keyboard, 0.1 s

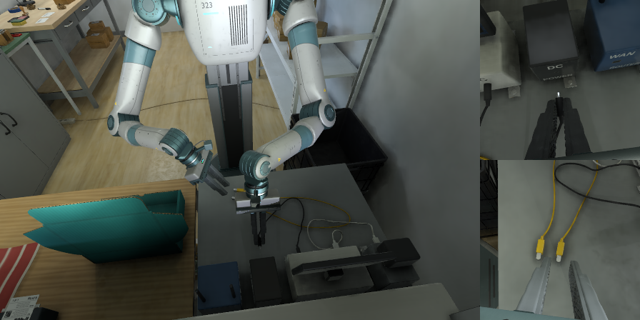R -92 714 502, 52 85 -10, -18 0 -98, 28. L 26 724 308, 3 90 -43, -100 -1 -8, 11. Base. Camera 788, -4 74 67, 100 5 0

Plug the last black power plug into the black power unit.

R> w1 L> f1 s2 x10
